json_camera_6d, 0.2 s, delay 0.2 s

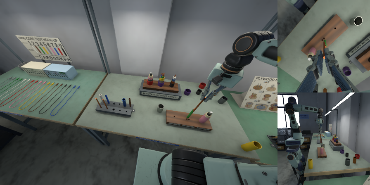R 365 28 508, 0 67 74, -77 -48 43, 8. Base. Head 10 48. Camera 1553, 0 -67 -74
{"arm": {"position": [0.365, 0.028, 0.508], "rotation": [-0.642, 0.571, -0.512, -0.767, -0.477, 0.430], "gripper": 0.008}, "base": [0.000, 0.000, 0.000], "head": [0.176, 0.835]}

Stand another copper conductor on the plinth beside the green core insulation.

{"arm": {"position": [0.366, 0.068, 0.553], "rotation": [-0.642, 0.571, -0.511, -0.767, -0.480, 0.427], "gripper": 0.000}, "base": [0.000, 0.000, 0.000], "head": [0.178, 0.834]}
